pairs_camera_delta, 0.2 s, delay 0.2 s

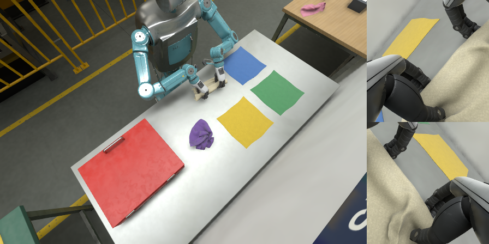R 129 -187 1183, 4 38 92, 78 57 -27, 31, tips 16 19 125, 21 66 126, 4 62 126. L 247 -267 1211, 4 39 92, -42 -83 37, 30, tips 16 -19 125, 21 -65 126, 4 -62 126. Base. Camera 1039, -4 -39 -92

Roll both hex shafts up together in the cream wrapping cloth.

R: position x=-1 y=+0 z=+1 rotation rx=+0.1 ry=-0.2 rz=+0.0 grip=-17 thumb thumb_x=+1 thumb_y=+24 thumb_z=-5 index index_x=-1 index_y=-15 index_z=-4 middle middle_x=+1 middle_y=-8 middle_z=-3 | L: position x=+1 y=+0 z=+0 rotation rx=+0.1 ry=+0.0 rz=+0.2 grip=-18 thumb thumb_x=+1 thumb_y=-24 thumb_z=-6 index index_x=+0 index_y=+14 index_z=-4 middle middle_x=+1 middle_y=+7 middle_z=-3 | base forward=+0 left=+0 turn_left=+0.0
